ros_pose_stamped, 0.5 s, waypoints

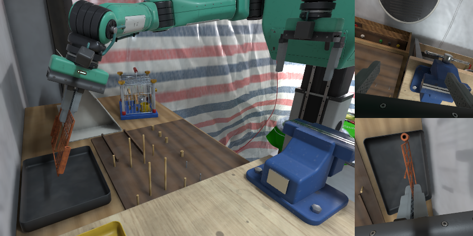R 831 -142 191, 38 -3 -92, 92 -8 38, 2. L 323 101 283, 0 0 -100, 0 100 0, 110. Base. Camera 911 373 387, -55 -74 -39, -81 59 2
right_pose: {position: {x: 0.8309, y: -0.1419, z: 0.1908}, orientation: {x: 0.723, y: 0.662, z: 0.133, w: 0.144}}
right_gripper: {position: 0.0017}
left_pose: {position: {x: 0.3233, y: 0.1009, z: 0.2825}, orientation: {x: 0.000, y: -1.000, z: 0.000, w: 0.001}}
left_gripper: {position: 0.1100}
base: {forward: 0.0000, left: 0.0000, turn_left: 0.000}

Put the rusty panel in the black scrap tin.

right_pose: {position: {x: 0.8529, y: -0.1595, z: 0.1702}, orientation: {x: 0.715, y: 0.655, z: 0.164, w: 0.180}}
right_gripper: {position: 0.0004}
left_pose: {position: {x: 0.3233, y: 0.1012, z: 0.2825}, orientation: {x: 0.000, y: -1.000, z: -0.001, w: 0.001}}
base: {forward: -0.0001, left: 0.0000, turn_left: 0.000}
